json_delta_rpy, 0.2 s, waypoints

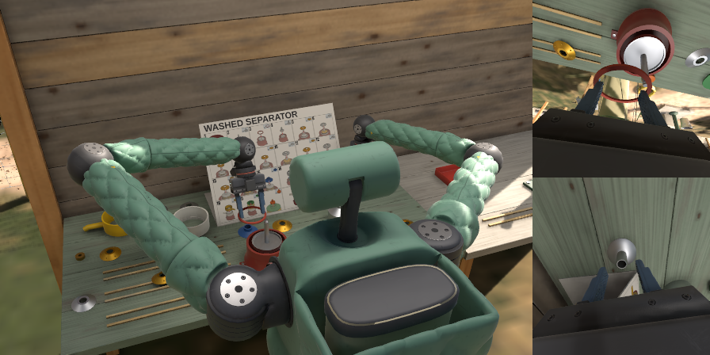R 887 -501 102, 0 1 -100, -100 -9 0, 50. L 615 47 219, -43 1 -90, 0 -100 -1, 63. Base. Camera -657 407 1199, 80 -26 -54, -32 -95 -2

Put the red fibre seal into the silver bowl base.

{"right": {"position": {"x": 0.9, "y": -0.8, "z": -3.1}, "rotation": {"roll": -0.4, "pitch": 0.1, "yaw": 0.0}}, "left": {"position": {"x": -10.0, "y": -44.4, "z": -10.3}, "rotation": {"roll": -0.2, "pitch": 0.1, "yaw": 0.1}, "grip": 0.61}}
